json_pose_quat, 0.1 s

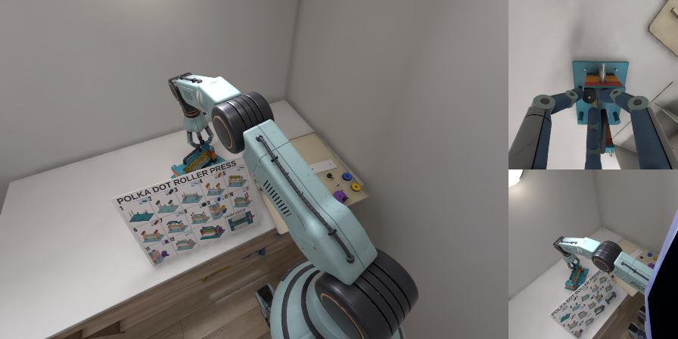R 660 126 122, 0 -1 -100, -100 3 0, 28, tips 0 -25 148, 17 11 146, -18 11 146. Base. Head -26 54. Camera 37 179 732, 52 -26 -81, -44 -90 0
{"arm": {"position": [0.660, 0.126, 0.122], "rotation": [0.003, 0.698, -0.716, 0.001], "gripper": 0.028, "thumb": [0.000, -0.025, 0.148], "index": [0.017, 0.011, 0.146], "middle": [-0.018, 0.011, 0.146]}, "base": [0.000, 0.000, 0.000], "head": [-0.452, 0.948]}

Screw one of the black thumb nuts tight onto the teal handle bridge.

{"arm": {"position": [0.666, 0.121, 0.121], "rotation": [0.005, 0.697, -0.717, -0.001], "gripper": 0.025, "thumb": [0.000, -0.021, 0.146], "index": [0.018, 0.010, 0.147]}}
